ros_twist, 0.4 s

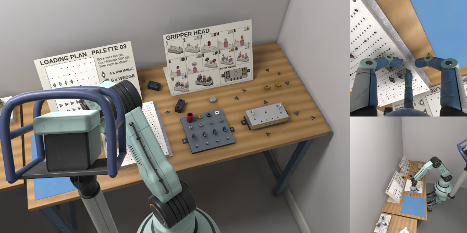R 440 167 47, 0 0 -100, 91 42 0, 30, tips 0 -23 133, 19 12 133, -20 11 132. Base. Camera -429 115 1409, 53 -17 -83, -31 -95 -1

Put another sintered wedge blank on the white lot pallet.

twist: {linear: {x: 0.082, y: 0.101, z: -0.068}, angular: {x: 0.00, y: 0.00, z: 0.00}}
gripper: {position: 0.030}
thumb: {thumb_x: 0.000, thumb_y: 0.000, thumb_z: 0.000}
index: {index_x: 0.000, index_y: 0.000, index_z: 0.000}
middle: {middle_x: 0.000, middle_y: 0.000, middle_z: 0.000}
cmd_vel: {linear: {x: 0.000, y: 0.000}, angular: {z: 0.000}}
